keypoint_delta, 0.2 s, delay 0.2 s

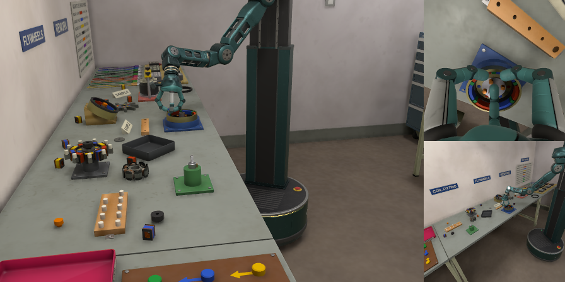R -185 470 1656, -8 99 -7, -17 5 98, 24, tips 0 -20 137, 17 10 136, -18 10 136. Base. Camera 1321, -1 34 94, 100 2 0

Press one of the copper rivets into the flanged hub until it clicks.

R500488500499500505500499496t500500500i500500500m500500500 B500500500
